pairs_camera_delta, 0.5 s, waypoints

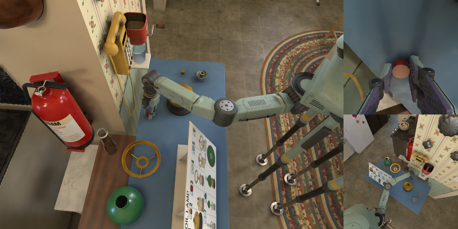R -123 -7 1300, -12 63 77, 82 49 -28, 26. Base. Camera 1153, 0 -49 -87

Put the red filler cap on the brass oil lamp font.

position x=+0 y=-9 z=-16 rotation rx=+0.3 ry=+0.1 rz=+0.8 grip=-11 | base forward=+0 left=+0 turn_left=+0.0
